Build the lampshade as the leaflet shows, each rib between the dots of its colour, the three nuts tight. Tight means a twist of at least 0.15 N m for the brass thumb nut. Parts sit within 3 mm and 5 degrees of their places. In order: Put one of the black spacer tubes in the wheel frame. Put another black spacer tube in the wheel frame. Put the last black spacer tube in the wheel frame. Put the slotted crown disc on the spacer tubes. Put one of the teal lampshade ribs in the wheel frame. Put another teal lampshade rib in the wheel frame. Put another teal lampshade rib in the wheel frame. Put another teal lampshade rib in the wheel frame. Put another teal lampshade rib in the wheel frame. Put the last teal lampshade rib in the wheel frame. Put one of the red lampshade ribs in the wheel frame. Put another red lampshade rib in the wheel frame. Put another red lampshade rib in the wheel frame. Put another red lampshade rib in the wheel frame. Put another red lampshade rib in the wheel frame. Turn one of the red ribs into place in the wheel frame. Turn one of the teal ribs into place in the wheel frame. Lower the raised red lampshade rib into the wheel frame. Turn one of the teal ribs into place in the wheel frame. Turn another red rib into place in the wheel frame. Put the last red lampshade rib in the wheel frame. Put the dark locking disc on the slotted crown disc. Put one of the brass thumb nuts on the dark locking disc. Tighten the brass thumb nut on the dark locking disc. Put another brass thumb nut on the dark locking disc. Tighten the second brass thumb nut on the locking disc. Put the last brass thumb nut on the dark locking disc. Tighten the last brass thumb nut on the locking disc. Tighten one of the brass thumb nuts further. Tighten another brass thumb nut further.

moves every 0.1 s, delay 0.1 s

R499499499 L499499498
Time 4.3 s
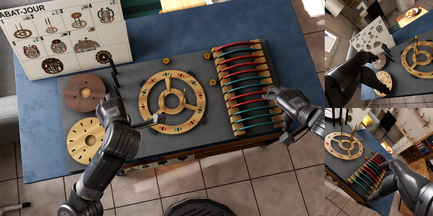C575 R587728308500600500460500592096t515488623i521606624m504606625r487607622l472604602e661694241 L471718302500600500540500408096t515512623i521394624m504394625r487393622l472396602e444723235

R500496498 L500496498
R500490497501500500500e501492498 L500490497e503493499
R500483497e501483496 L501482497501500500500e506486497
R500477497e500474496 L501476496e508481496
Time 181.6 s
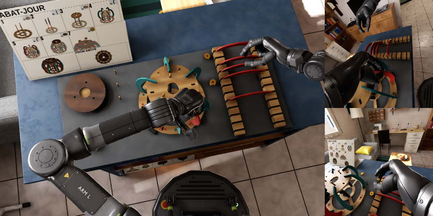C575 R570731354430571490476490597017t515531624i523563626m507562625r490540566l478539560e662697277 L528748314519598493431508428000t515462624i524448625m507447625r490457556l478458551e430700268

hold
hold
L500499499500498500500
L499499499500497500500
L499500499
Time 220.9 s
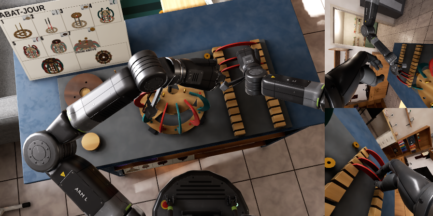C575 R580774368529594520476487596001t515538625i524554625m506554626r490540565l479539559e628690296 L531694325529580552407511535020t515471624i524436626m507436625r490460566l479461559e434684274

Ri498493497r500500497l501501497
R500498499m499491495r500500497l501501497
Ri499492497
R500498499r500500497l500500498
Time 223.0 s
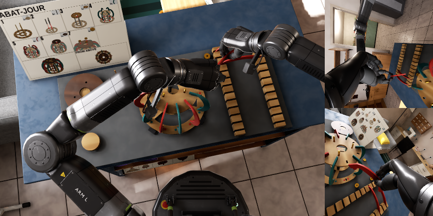C575 R550726354493600494418498557000t515539624i524554625m506554625r489543556l478542551e633675293 L531694325529580552407511535020t515471624i524436626m507436625r490460566l479461559e434684274

R466472485489474511500 L502507505
R473478488491480509500 L505522515
R484486492494487505500 L506526517
R494494496 L504514509
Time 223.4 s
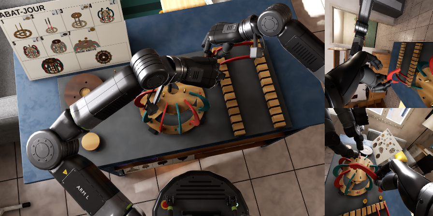C575 R538716349485596478405492531000t515539624i524554625m506554625r489543556l478542551e620681298 L532701331529580552407511535020t515471624i524436626m507436625r490460566l479461559e436687276

R500498498499499501500 L502502501
hold
hold
hold
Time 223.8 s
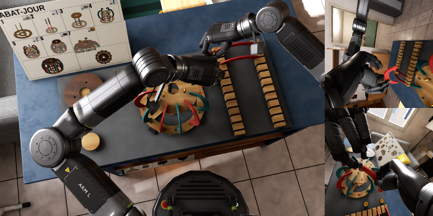C575 R538716349484596477405492530000t515539624i524554625m506554625r489543556l478542551e620681298 L532702331529580552407511535020t515471624i524436626m507436625r490460566l479461559e436688276

Rt503517493i497491496r500501500
hold
hold
hold
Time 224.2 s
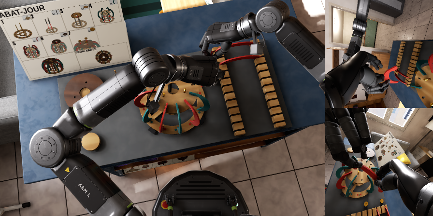C575 R537716349484596477405492530000t515539624i523554625m506553625r490543556l478542551e620681298 L532702331529580552407511535020t515471624i524436626m507436625r490460566l479461559e436688276

hold
hold
R502499499
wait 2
R501499498
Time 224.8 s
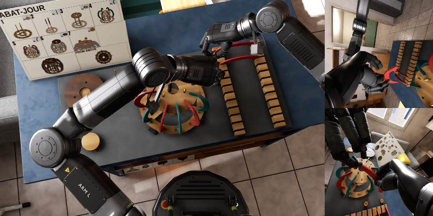C575 R538716349484596477405492530000t515539624i523554625m506553625r490543556l478542551e620681298 L532702331529580552407511535020t515471624i524436626m507436625r490460566l479461559e436688276

L501500499
L501504503502503498500
L500509507503505497500
L501513510
L504514510
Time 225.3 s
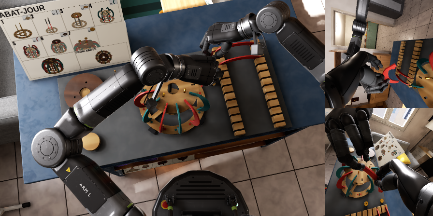C575 R538716349484596477405492530000t515539624i523554625m506553625r490543556l478542551e620682298 L532705334534578553409513539020t515471624i524436626m507436625r490460566l479461559e436691276

L505514509
L505512508t500498500i500503500m500503500
Rt502517494i499492497 L504507505501500500500t500496500i500506500m500505500
L502502501t500496500m500505500
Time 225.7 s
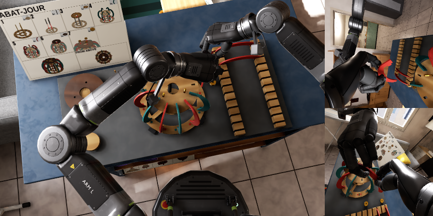C575 R538716349484596477405492530000t515539624i523554625m506553625r490543556l478542551e620681298 L534711338534578553409513539016t515469624i524438626m507438626r490460566l479461559e438694278

Lt500496501i500506500m500506500
Lt500497501i500506500m500506500
Lt500496500i500506500m500506500
Lt500494500i499506500m500506500
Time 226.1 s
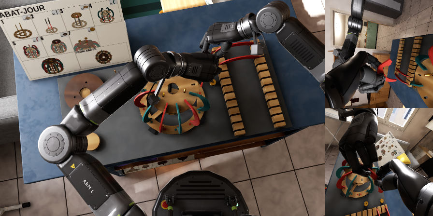C575 R538716349484596477405492530000t515539624i523554625m506553625r490543556l478542551e620681298 L534711338534578553409513539004t515465625i524446626m507445626r490460566l479461559e438694278

Lt500494499m500502499
Li499504498m499503498
Lt501489496i498506497m499506497r500500498l500499498
Lt502483493i498509496m499509495r500500497l501500497
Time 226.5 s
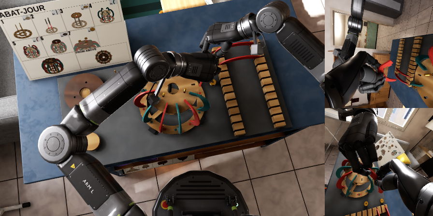C575 R538716349484596477405492530000t515539624i523554625m506553625r490543556l478542551e620681298 L534711338534578553409513539001t515463625i524447626m506447626r490460565l478461559e438694278

Rt501513495i499493497m500494497 Lt502482493r500500497l501499497
R501499499t500504499i500498499m500498499 Lt502482493i498510496m499510495r500500497l501499498
Rt500499500i500501500m500501500 Lr500500497l500500498
Rt500499500m500501500 Lr500500497l500500498
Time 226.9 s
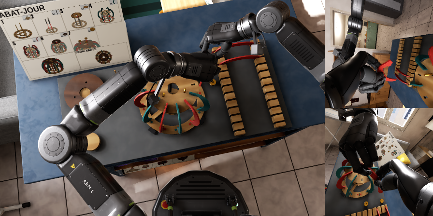C575 R538716349484596477405492530002t515538625i524555625m506554625r490543556l478542551e620681298 L534711338534578553409513539000t515462624i525448626m506447625r490460561l479460555e438694278

Rt500498500i499502500m500502500
Rt500498500i500502500m500502500 Lr500499497l500499498
R501497499t500495500i500506500m500506500r500499501l500499501
R502488501m500506500r500499502
R504480504500501501500m500505500r500498506l501498505e496488500 L500499500500499500500r499499498l500499498
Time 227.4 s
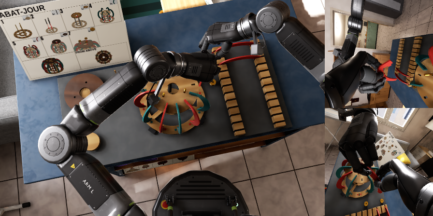C575 R538716349484596477405492530011t515533625i523560625m506559625r490543556l478541551e620681298 L534711338534578553409513539000t515462624i525448626m506447625r490459558l479459553e438694278

R514483506497509504500r500499504l501499504 L492499505500493500500e496494496
R525494506494519507500r500499507l501498504 L483500512500485501500e489490490
R535509505491526510500r500499505l501499503 L474499520501476501500r500498499
R539524503489529512500r500499503 L466502526500468502500
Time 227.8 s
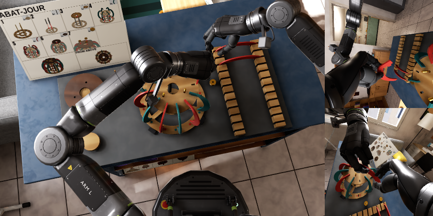C575 R544711352474593475413488547016t515532625i523562625m506562625r490541563l479539556e632680294 L528711342525578558404512525000t515462624i525448626m506447625r490458556l478458551e435691275

R540527502489531513500r500500502l500500502 L462499530500465501500
R538528501489531513500r500500501 L460501530500465501500
R538528501489531513500 L458506529498465500500
R536527500489530513500l500501501e537504473 L459511526494466498500
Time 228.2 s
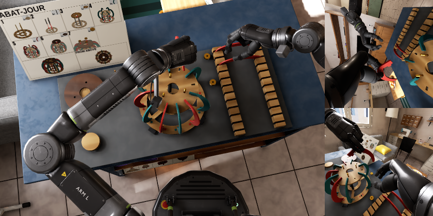C575 R559723353447582479445485582016t515531625i523562625m506562625r490540566l478538559e653687284 L511712355494579562403511477000t515462624i525448626m506447625r490457556l478458551e432688272

R530522500491525511500e527498478 L461521519486472493500
R521515500494518508500e516496486 L465531510479479488500
R511509500497509504500l501500500e506498495 L471542500474487483500
R503501499499503501500e502497498 L478544494474494479500
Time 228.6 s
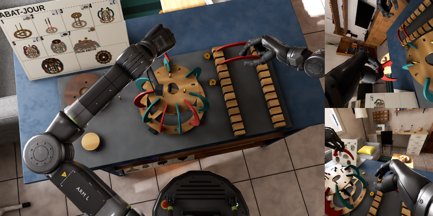C575 R570731354430571490476489596016t515531625i523562625m506562625r490540566l478539559e661686278 L495723361485592537420511441000t515462624i525448626m506447625r490457556l478458551e431690271

R500499499 L486546490477498480500
L493545489481499484500
L499536492489500491500
L501521496
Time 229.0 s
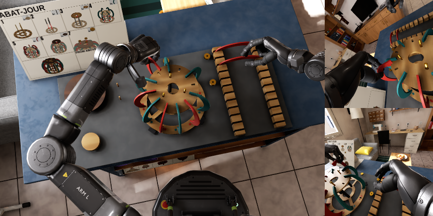C575 R570731354430571491477490597016t515531625i523562625m506562625r490540566l479539559e661686277 L491743356510599506425511435000t515462624i525448626m506447625r490457556l478458551e431699270

L502508498
L501501499500500500500
L500499499
L500499499
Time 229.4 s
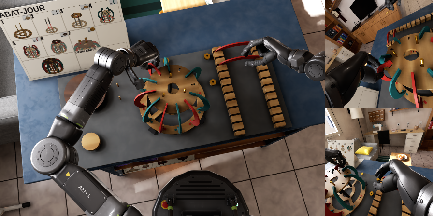C575 R570731354430571491477490597016t515531625i523562625m506562625r490540566l479539559e661686277 L491747356511599505425511435000t515462624i525448626m506447625r490457556l478458551e431701270

hold
hold
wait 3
R499499500 L500498499
hold
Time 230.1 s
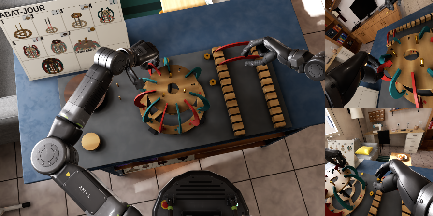C575 R570731354430571491476490597016t515531625i523562625m506562625r490540566l479539559e661686278 L491747355511599505425511435000t515462624i525448626m506447625r490457556l478458551e431701270

hold
hold
L500501500500497501500
L500503501500495502500
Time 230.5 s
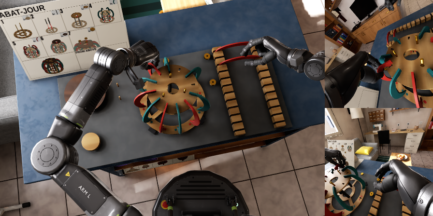C575 R570731354430571491476490597016t515531625i523562625m506562625r490540566l479539559e661686278 L491747356511599505426511434000t515462624i525448626m506447625r490457556l478458551e431700270

L501503500500496502500
L501502499t503482493i496510496m499509496
L500501499
L500501499
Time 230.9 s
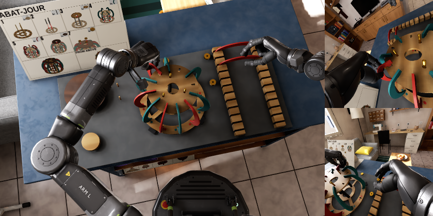C575 R570731354430571491476490597016t515531625i523562625m506562625r490540566l479539559e661686278 L491749356509600505428510431000t515463624i524448626m506448626r490457556l478458551e431700270

L500501499
L500501499
L501501499
L501500499
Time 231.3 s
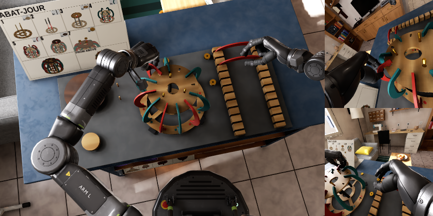C575 R570731354430571491476490597016t515531625i523562625m506562625r490540566l479539559e661686278 L491750356509599505428510431000t515463624i523448626m506448626r490457556l478458551e432701270

hold
L500499499
hold
hold
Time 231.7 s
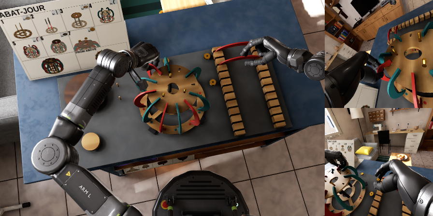C575 R570731354430571491476490597016t515531625i523562625m506562625r490540566l479539559e661686278 L491750356509599505428510431000t515463624i523448626m506448626r490457556l478458551e432701270

hold
L500496499
L500493499
L500493499
hold
Lt502482493
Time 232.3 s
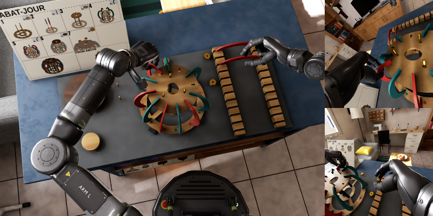C575 R570731354430571491476490597016t515531625i523562625m506562625r490540566l479539559e661686278 L491748356509600505428510431000t515463624i523448626m506448626r490457556l478458551e431700270

hold
hold
L501499499501502500500
L502500498501504499500
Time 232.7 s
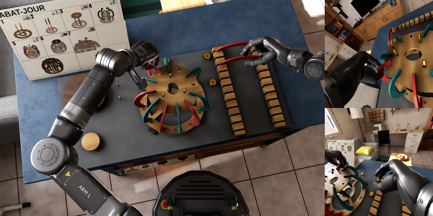C575 R570731354430571491476490597016t515531625i523562625m506562625r490540566l479539559e661686278 L491748356509599505428510431000t514463624i523448626m506448626r490457556l478458551e431700270

L501501498
L501502498
L501502499
hold
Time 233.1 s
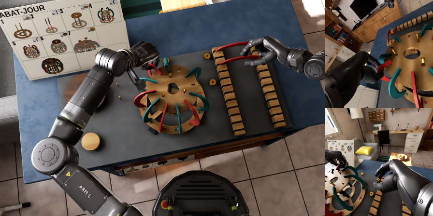C575 R570731354430571491476490597016t515531625i523562625m506562625r490540566l479539559e661686278 L491749356510599505426511434000t514463624i523448626m506448626r490457556l478458551e432701270

L500500499
L500500499
hold
hold
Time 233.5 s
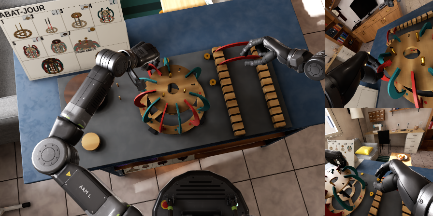C575 R570731354430571491476490597016t515531625i523562625m506562625r490540566l479539559e661686278 L491750356510599505426511434000t514463624i523448626m506448626r490457556l478458551e432702270

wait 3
L500501499
L500503499t501482493
L501503499e501498502
L501502499t501486495i499507497m500507496
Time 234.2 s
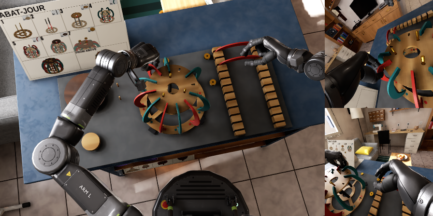C575 R570731354430571491476490597016t515531625i523562625m506562625r490540566l479539559e661686278 L491751356510599505426511434000t514463624i523448626m506448626r490457556l478458551e432702270

Lt501495499i500502499m500502499
Lt501500500i500499500m500499500
Lt500501500i500499500
Lt500502500i500498500m500498500
Lt500502500i500498500m500498500
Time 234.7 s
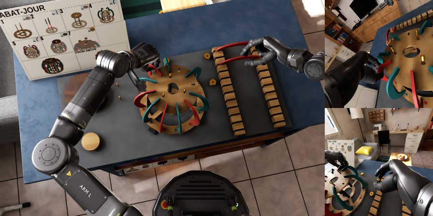C575 R570731354430571491476490597016t515531625i523562625m506562625r490540566l479539559e661686278 L491751356510599505426511434004t514465625i524446626m506446626r490457556l478458551e432701270

Lt500505500i499493500m500493500r500501501l500501501
Lt500506500i499491500m500491500r500500503
Lt501503500i500493500r500501504l501502505
Lm500497500r500503505l501501504
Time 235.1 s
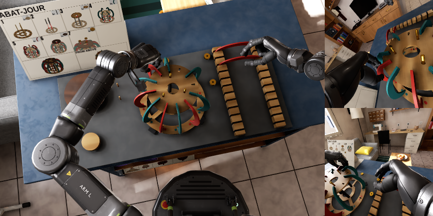C575 R570731354430571491476490597016t515531625i523562625m506562625r490540566l479539559e661686278 L491751356510599505426511434018t514470625i523438626m506437626r490457559l478460553e432701270

R500501501501500497500t500501500i500499500m500499500 L500495499r500502506l501502504
R501506509502501490500 L500485499r500500503l501501503
R500513519505502482500 L499472499r500500502
R500520529507503473500 L499458500r500500502l500500502
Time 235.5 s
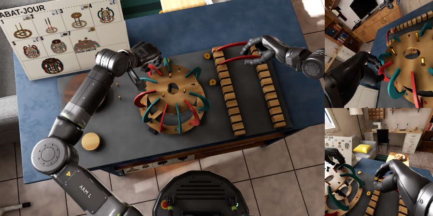C575 R570735359440580494476490597014t515532625i523561625m506561625r490540566l479539559e656681281 L491746356510599505426511434018t515470625i524437626m506436626r490459564l479462558e431699270

R501524536509504467500e448466527 L501450499501502500500t500501500i500499500m500499500
R502525539511504464500e446487528 L505448496502505500500r500500502
R502527539511505463500e446505526 L512453491506510501500l500499501
R502528540511505463500e444519525 L523461484511519501500
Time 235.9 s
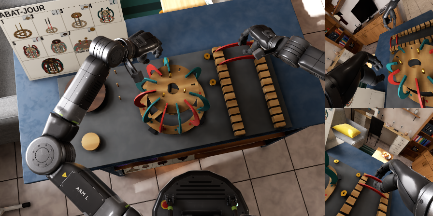C575 R572747375485599508476489596014t515532625i523561625m506561625r490540566l479539559e635674292 L493726355510599509421513440020t515471625i524436626m506436626r490459566l479461559e431693271

R501530537511504466500e443528521 L531471478515527501500
R500536530509504471500e448541516 L534478476516530500500
R501538521507503479500e461545509 L534481476517530500500
R502534510504502489500e476537504 L534482477517530500500
